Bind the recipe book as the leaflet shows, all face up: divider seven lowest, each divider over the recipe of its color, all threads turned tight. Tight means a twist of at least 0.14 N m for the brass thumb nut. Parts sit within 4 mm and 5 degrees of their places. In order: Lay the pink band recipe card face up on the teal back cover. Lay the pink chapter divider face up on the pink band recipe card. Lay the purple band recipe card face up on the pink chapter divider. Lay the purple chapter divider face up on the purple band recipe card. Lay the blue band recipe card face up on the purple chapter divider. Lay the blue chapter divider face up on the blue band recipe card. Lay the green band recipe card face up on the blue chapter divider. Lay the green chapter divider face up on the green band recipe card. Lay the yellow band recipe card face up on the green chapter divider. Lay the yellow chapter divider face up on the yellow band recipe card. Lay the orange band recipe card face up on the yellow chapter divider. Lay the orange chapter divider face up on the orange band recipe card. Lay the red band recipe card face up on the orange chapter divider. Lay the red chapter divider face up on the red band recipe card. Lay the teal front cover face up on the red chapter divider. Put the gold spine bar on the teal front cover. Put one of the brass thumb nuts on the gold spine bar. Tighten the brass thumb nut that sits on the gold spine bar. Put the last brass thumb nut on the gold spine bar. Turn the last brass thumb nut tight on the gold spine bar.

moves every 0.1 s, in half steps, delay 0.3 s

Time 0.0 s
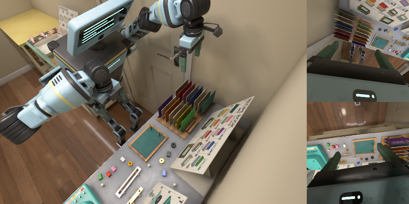C550 R440640358500600500560500580110e377600316 L528608386500600500441500420110e487583443

hold
L500500497
L503500490496500498500
L508498477488500494500
L514494461479502491500
L518488446471502486500
L523480432464502484500e509500509
L523466422457502481500e511500509
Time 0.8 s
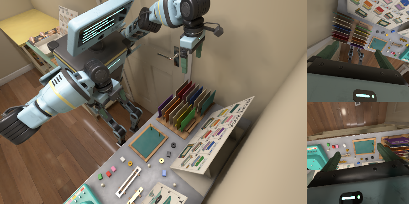C550 R440640358500600500560500580110e377600316 L529608382503600494440497420110e487584443

L523454415450502482500e511498512
L519436413444502481500e511494512
L517420417443502482500e510496515
L513404425441502483500e510496515
L510396434441502483500e510496515
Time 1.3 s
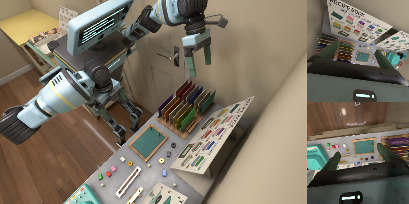C550 R440640358500600500560500580110e377600316 L535599362518589458437477426110e488583445

L506394449445500485500e510496515
L503398463450500489500e510496515
L501410474459502490500e506496513
L501430484468502493500e504498509
L500454493478500496500e509500509
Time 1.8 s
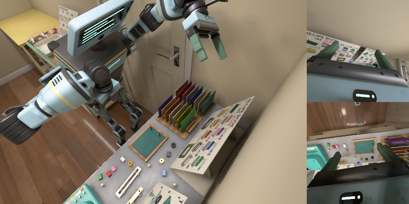C550 R440640358500600500560500580110e377600316 L537573345528553420430454445110e490583448

L500476497489500498500e506502505
Le501500502
hold
hold
hold
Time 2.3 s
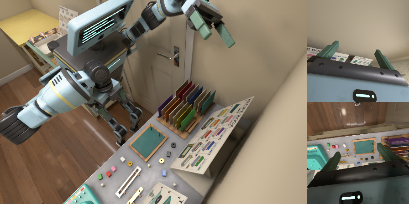C550 R440639358501600500560500580110e377600316 L537559342529534411428447456110e492582449

B502498504
B509491516
B519483532
B526477543
B528475546
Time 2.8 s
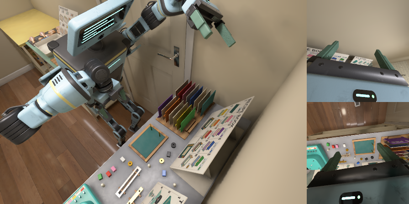C550 R441639358501600500560500580110e377600315 L538559343530534411428447456110e492582449

B525478542
B518484531
B508493514
hold
hold
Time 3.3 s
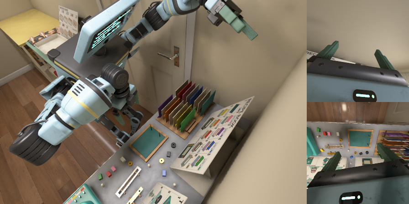C550 R459640349500600500547499588110e401600299 L558560349543534417436447445110e495582448

hold
hold
hold
hold
hold
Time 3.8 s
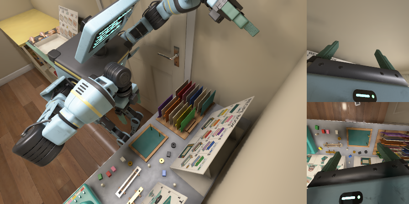C550 R460640349500600500546500589110e406600297 L559559351544534417436447444110e496582448

hold
hold
hold
R501500502500502500500
R504504502502504499500
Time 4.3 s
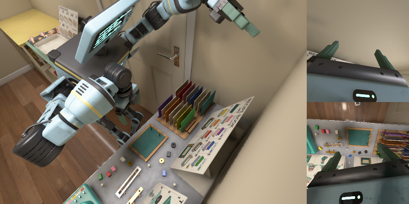C550 R460640349500600500546500589110e406600297 L559560351544534417436447444110e496582448

R508508504502510496500
R513512508505516494500
R517516510507522493500
R521520512509528491500e505520494
R526524516510534490500
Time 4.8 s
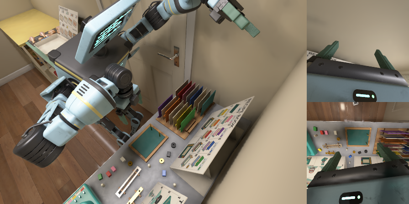C550 R462641350502600501550498586110e406600297 L559560351544534417436447444110e496582448

R528524519514538488500
R531526522516540488500
R532526524521544488500e504528492
R533526526524546488500e503532490
R533526528526548489500e503528493
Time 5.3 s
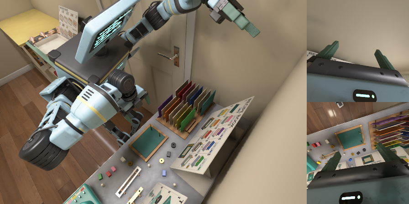C550 R468647354513599509573484567110e407604295 L559560351544534417436447444110e496582448

R532524531529548492500e501528492
R532522534533548494500e504534492
R530520535535548494500
R527516535538548495500
R524512534539546497500
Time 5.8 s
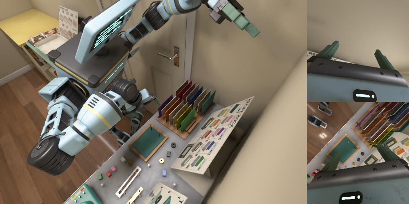C550 R477654362529593523591466523110e409611294 L559560351544534417436447444110e496582448

R520510535540542501500
R517508534541538503500
R514506534541534503500
R512502531540530504500
R508500529536528506500
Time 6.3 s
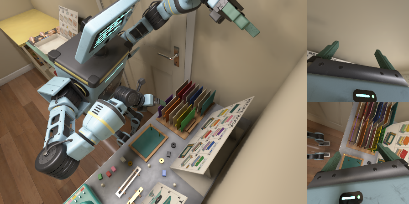C550 R484657371544581539589466471110e409619292 L559560351544534417436447444110e496582448

R506498525533524506500
R505498524531518505500
R502498520526516506500
R502498516521512505500
R501498512517508503500
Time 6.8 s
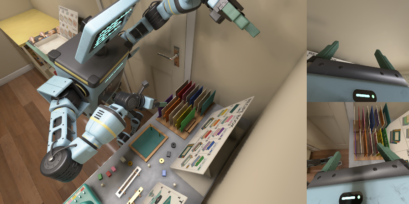C550 R487658379552567552578486440110e409626291 L559560351544534417436447444110e496582448

R500498507512506504500
hold
R500500503
hold
hold
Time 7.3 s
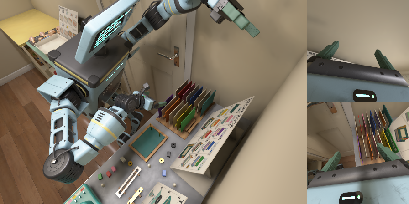C550 R487657383555560558573500432110e408630291 L559560351544534417436447444110e496582448

R520510486502500499473
R536520472505500497460e498512501
R543526467505500497460
R543526467504500495460
R547532466504500495460
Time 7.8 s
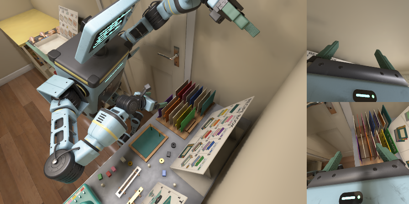C550 R490659381555559559573500432096e408631291 L559560351544534417436447444110e496582448

R549542465505502497460
R534556476503502498472
R515566487
R504562495e500524503
R500548500e500516503
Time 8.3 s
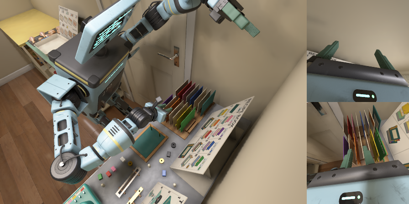C550 R502668372557555561573501431024e409638292 L559560351544534417436447444110e495582448

R500530500e500512503
R500520500500500500500e497508500
hold
hold
hold
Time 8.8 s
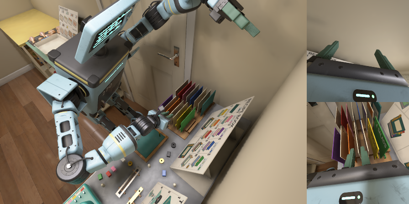C550 R503681371557555561573500431018e409644293 L559560351544534417436447444110e496582448

hold
R502500499
R503500498500500500482
hold
hold
hold
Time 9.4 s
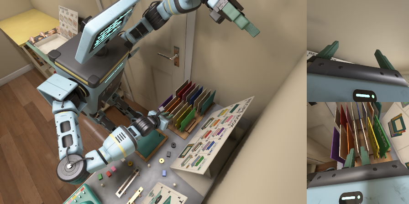C550 R503682371557555561573500431018e409644293 L559560351544534417436447444110e496582448

R500496500
R500470500
R500440500
R498416501
R499406498
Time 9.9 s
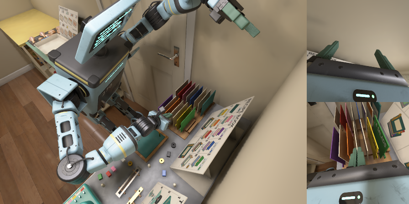C550 R503682371558555561573500431001e409644293 L559560351544534417436447444110e496582448

R498404497502500503500e499452496
R493414493506500508500
R482436481513502518500
R471460469519504526500
R464476459523504528500
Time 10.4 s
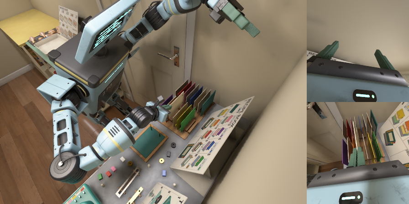C550 R503660370557555561572501431001e409635292 L559560351544534417436447444110e496582448

R461488456523504528500
R463498455521506529500
R463502455521504529500
R465508454521504529500
R465514454521504529500
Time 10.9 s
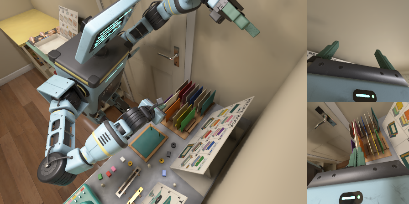C550 R495649362547556569567528431001e402632289 L559560351544534417436447444110e496582448

R463518455521506529500
R464520457523506528500
R465522458523504528500e472508498
R468526459521504529500e474506499
R469530460521504529500e477510499
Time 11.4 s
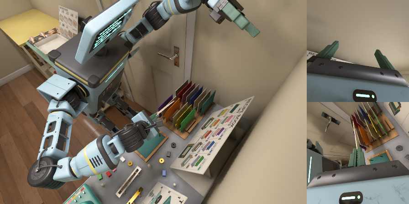C550 R485652349535553577551558437001e392635287 L559560351544534417436447444110e496582448

R471534462521504529500e480512500
R472536464521504529500
R474538467521504529500
R477544472521504529500
R481544477521504529500
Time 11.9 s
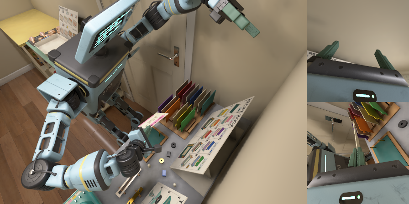C550 R476659338526544586530581450001e385638287 L559560351544534417436447444110e496582448

R484544482521504529500
R488542486521506529500
R491540491521506529500
R497536495520504528500
R499530498514502520500
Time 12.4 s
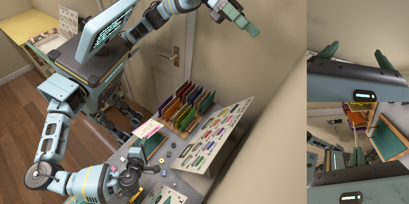C550 R470671331519532593503594467001e384643287 L559560351544534417436447444110e496582448

R500524500507502510500
R498514501
hold
hold
hold
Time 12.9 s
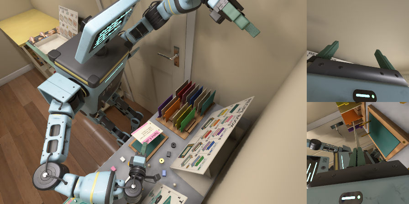C550 R469680329516522596482597481001e387648288 L559560351544534417436447444110e496582448

R502504499
R500508497
R499512498
R498512501498498501500
R500514500
R500514500
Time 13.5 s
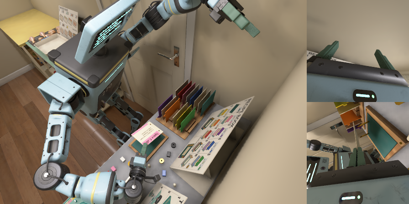C550 R469681329517522596482597481001e387649289 L559560351544534417436447444110e496582448

R501520502498500504500
R502524503493500507500
R501516502
hold
R500500500
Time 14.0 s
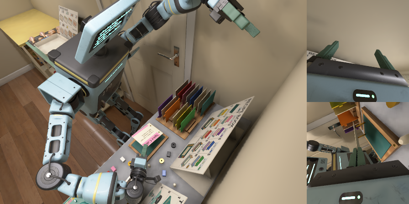C550 R469685329515524596481596479001e388650289 L559560351544534417436447444110e496582448

hold
R500500500500500500540
R500500500500500500540
R500500500500500500540
R500500500500500500540
R500500500500500500540
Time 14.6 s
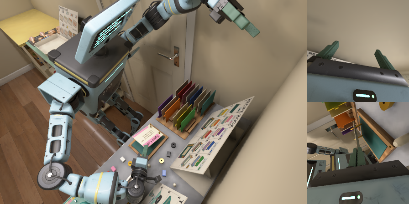C550 R469687330515526595479595477008e388650289 L559560351544534417436447444110e496582448

hold
hold
hold
R499500498500500500520
R489500491
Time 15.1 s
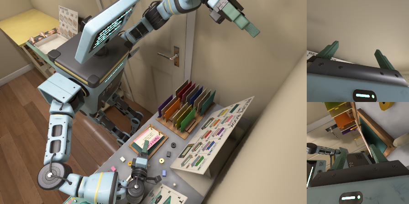C550 R469687330515526595479595477077e388650289 L559560351544534417436447444110e496582448

R476498483e479486495
R460490475
R456476472499500498490
R479452495490498490500
R509432526481494477487
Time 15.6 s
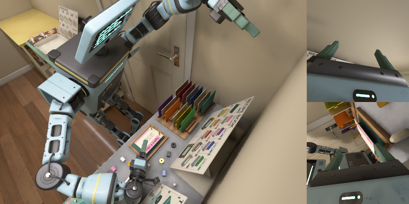C550 R467687328515526595479595477097e386649289 L559560351544534417436447444110e496582448

R533434550479492471500
R547450562479492471490
R554462569479492471500
R557470573479492471490e544488500
R558476574478494469500
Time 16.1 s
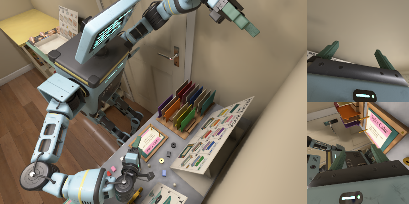C550 R464674330516535592493594466077e380642287 L559560351544534417436447444110e496582448

R561480575478494469490
R561486575479494471500
R562488574479494471490
R563490575478494469500
R562494576476494470490e573480519
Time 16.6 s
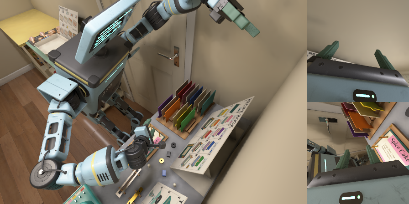C550 R480667350521548585522583448047e393640288 L559560351544534417436447444110e496582448

R562496576477492472500e572476522
R563498575479494471492
R565504574479494471500
R562506574479494471500
R563510575478494469500
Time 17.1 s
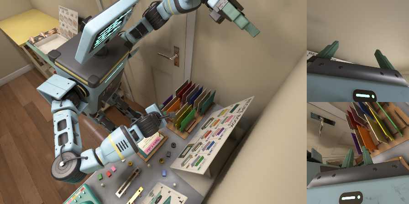C550 R497664371530557576546561436026e412636293 L559560351544534417436447444110e496582448

R564514572478494469500
R563520571476494470500e567480553
R559528566477494472500e565482557
R551538554479494471500e553492551
R541548540480494472500
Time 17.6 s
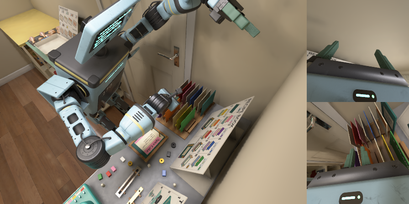C550 R514666392542561567564532430018e432632304 L559560351544534417436447444110e496582448

R525548521485496479500
R510550507492498489500
R503538498
R500524497
hold
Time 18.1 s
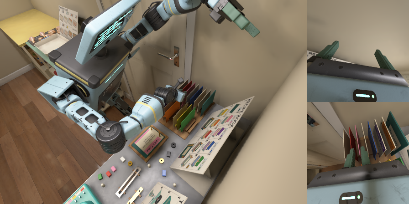C550 R526676405554561559573502432018e445632317 L559560351544534417436447444110e495582448

R500504500
hold
hold
R500500500500500500482
hold
hold
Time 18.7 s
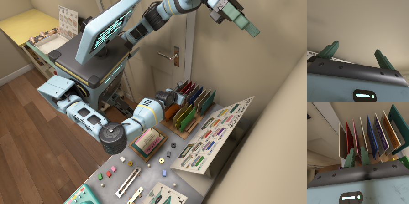C550 R526682405555560558573500432018e445635317 L559560351544534417436447444110e495582448

hold
R500496500
R500468500
R500434500e499456498
R500408500
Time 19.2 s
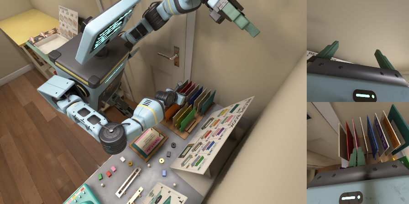C550 R526682405555560558573500431001e445635317 L559560351544534417436447444110e495583448

R499396498
R493398493503502505500
R484404482507502510500
R465432458514502520500
R448460437520504528500
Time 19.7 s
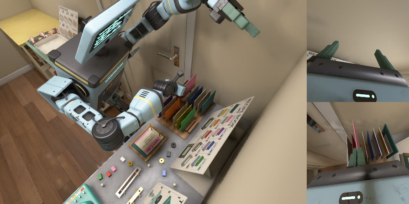C550 R526661405555560558573500431001e444625316 L559560351544534417436447444110e496582448

R440482422522506531500e435512440
R438492419523506533500
R438500419523506533500
R438506419523504533500
R438512419523504533500
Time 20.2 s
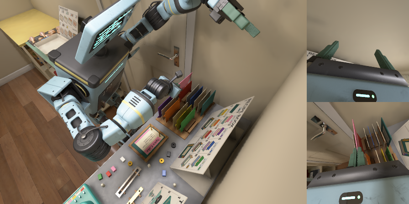C550 R514647390544562565567526430001e433621306 L559560350544534417436447444110e496582448

R438516419523506533500
R440520420523506533500
R442522421523504533500e430522474
R442526421523504533500
R442528421522506534500
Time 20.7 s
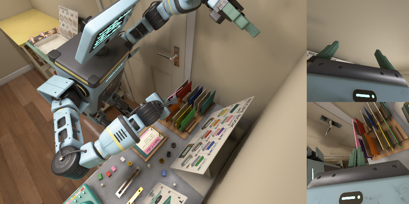C550 R497649368530557576550559437001e415630294 L559560351544534417436447444110e496582448

R443534423522506534500
R445538423522506531500
R448546427522506531500
R451552432523504533500
R457558440523504533500
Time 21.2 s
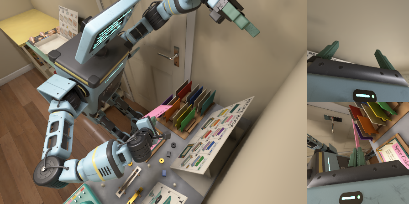C550 R481656347518547586526582450001e397636288 L559560351544534417436447444110e496582448

R465564451522506531500
R477566467522506531500e502522503
R487564482521504529500
R494552492515502521500
R498536497508502514500
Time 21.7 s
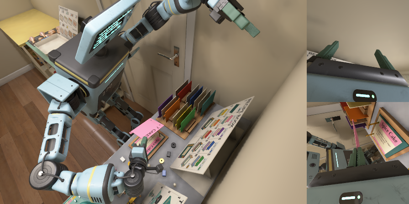C550 R470671331511532594497595468001e388643288 L559560351544534417436447444110e495582448

R500518500
hold
hold
hold
R500506500
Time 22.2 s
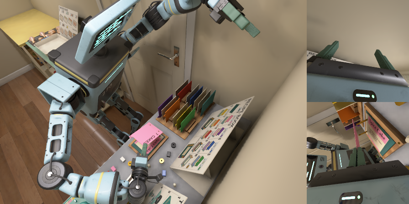C550 R469681329509524597483596478001e391648289 L559560351544534417436447444110e496582448

R501514502498500501500
R501522502495500503500
R501522502495500506500
R501514502496500505500
hold
hold
